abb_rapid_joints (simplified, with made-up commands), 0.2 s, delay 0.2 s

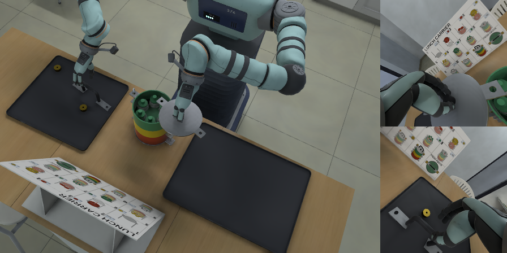R joints 104 96 -99 120 -139 64 -121, 543 -350 103, 0 0 -100, 97 -24 0, 27, tips 13 20 104, 20 59 105, 6 59 105. L joints 107 42 -59 93 102 -123 118, 604 43 247, 0 1 -100, -99 -14 0, 13, tips 13 -26 105, 20 -51 105, 6 -52 105. Torso joints 136. Base. Camera 1118 222 1125, -48 -13 -87, -40 91 8
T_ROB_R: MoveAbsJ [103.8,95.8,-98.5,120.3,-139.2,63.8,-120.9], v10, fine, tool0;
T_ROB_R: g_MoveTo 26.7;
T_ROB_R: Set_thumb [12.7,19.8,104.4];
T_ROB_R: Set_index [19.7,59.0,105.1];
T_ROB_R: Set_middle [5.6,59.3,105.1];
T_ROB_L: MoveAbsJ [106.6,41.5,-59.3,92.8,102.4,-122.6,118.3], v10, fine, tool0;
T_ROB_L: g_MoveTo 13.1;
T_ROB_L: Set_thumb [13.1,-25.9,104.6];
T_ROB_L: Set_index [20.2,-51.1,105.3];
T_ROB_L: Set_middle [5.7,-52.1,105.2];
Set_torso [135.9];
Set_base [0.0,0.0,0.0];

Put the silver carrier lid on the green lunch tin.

T_ROB_R: g_MoveTo 26.5;
T_ROB_R: Set_thumb [12.8,20.3,104.4];
T_ROB_R: Set_index [19.7,58.5,105.2];
T_ROB_R: Set_middle [5.5,59.9,105.1];
T_ROB_L: MoveAbsJ [117.3,29.3,-66.5,83.8,109.5,-126.7,132.0], v300, fine, tool0;
T_ROB_L: g_MoveTo 0.2;
T_ROB_L: Set_thumb [13.3,-34.7,102.3];
T_ROB_L: Set_index [19.5,-47.4,104.2];
T_ROB_L: Set_middle [5.4,-47.2,104.0];
Set_base [-0.1,-0.1,0.0];
